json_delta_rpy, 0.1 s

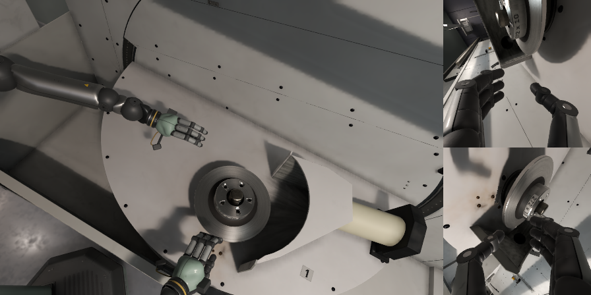R 668 -31 155, 72 44 -53, 8 71 70, 45, tips 0 -32 145, 23 30 147, 0 30 147, -23 30 147. L 720 322 174, 82 -50 -26, -2 44 -90, 45, tips 0 32 145, 23 -31 147, 0 -31 147, -23 -31 147. Camera 561 -96 893, 27 44 -86, 94 -29 15

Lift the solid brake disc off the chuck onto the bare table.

{"right": {"position": {"x": 5.8, "y": -2.4, "z": -11.0}, "rotation": {"roll": 3.8, "pitch": 3.1, "yaw": -3.8}, "grip": 0.36}, "left": {"position": {"x": 9.2, "y": -11.5, "z": -12.7}, "rotation": {"roll": -2.0, "pitch": 4.2, "yaw": 0.7}}}
